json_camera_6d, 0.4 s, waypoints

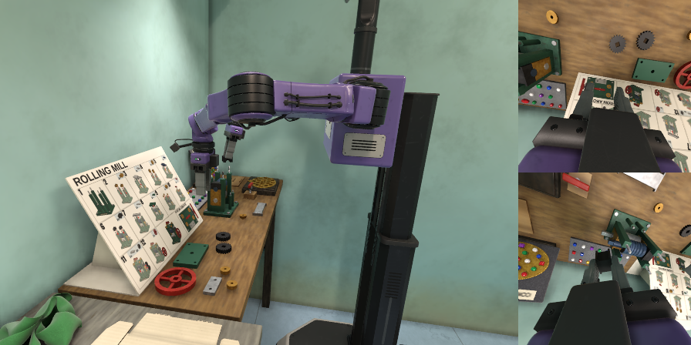R -128 -72 1224, -24 96 16, 34 24 -91, 26. L -177 53 948, -4 97 25, -16 24 -96, 39. Base. Camera 452, 4 -97 -25
{"right": {"position": [-0.128, -0.072, 1.224], "rotation": [0.909, 0.164, 0.384, 0.341, 0.239, -0.909], "gripper": 0.026}, "left": {"position": [-0.177, 0.053, 0.948], "rotation": [0.986, 0.083, -0.145, -0.161, 0.244, -0.956], "gripper": 0.039}, "base": [0.000, 0.000, 0.000]}

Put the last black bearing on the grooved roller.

{"right": {"position": [-0.138, -0.062, 1.180], "rotation": [0.956, 0.284, -0.069, -0.138, 0.233, -0.963], "gripper": 0.012}, "left": {"position": [-0.177, 0.053, 0.948], "rotation": [0.986, 0.083, -0.145, -0.161, 0.244, -0.956], "gripper": 0.039}, "base": [0.000, 0.000, 0.000]}
